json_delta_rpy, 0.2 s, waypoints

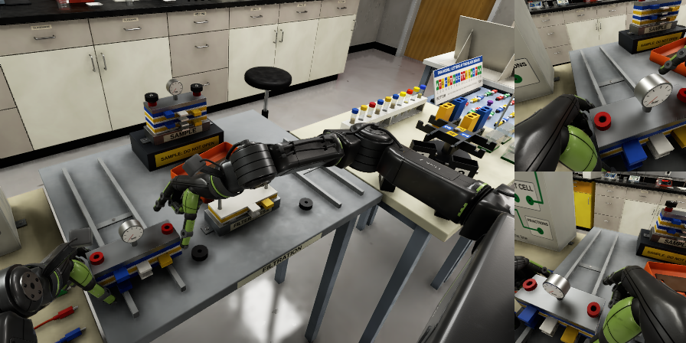R 548 127 82, 8 51 -86, 99 -15 1, 71, tips 15 -11 123, 15 105 124, 6 43 74, -10 40 66, -21 39 59. L 575 269 22, -8 -50 -86, -99 15 0, 70, tips 15 12 123, 15 -104 124, 7 -43 74, -10 -40 66, -22 -39 59. Camera 127 369 564, 52 -61 -59, -72 -69 7

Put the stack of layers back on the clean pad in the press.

{"right": {"position": {"x": -0.2, "y": 0.0, "z": -7.2}, "grip": 0.67, "thumb": {"thumb_x": 0.0, "thumb_y": 9.5, "thumb_z": 1.0}, "index": {"index_x": 0.0, "index_y": -7.0, "index_z": 1.0}, "middle": {"middle_x": 0.0, "middle_y": 0.0, "middle_z": 0.1}, "ring": {"ring_x": 0.0, "ring_y": 0.0, "ring_z": 0.2}, "little": {"little_x": -0.5, "little_y": 0.0, "little_z": -0.6}}, "left": {"position": {"x": 0.1, "y": 0.1, "z": 0.3}, "grip": 0.66, "thumb": {"thumb_x": 0.0, "thumb_y": -9.5, "thumb_z": 1.0}, "index": {"index_x": 0.0, "index_y": 7.0, "index_z": 1.0}, "middle": {"middle_x": 0.0, "middle_y": 0.0, "middle_z": 0.1}, "ring": {"ring_x": 0.0, "ring_y": 0.1, "ring_z": -0.1}, "little": {"little_x": 0.0, "little_y": 0.0, "little_z": -0.1}}}
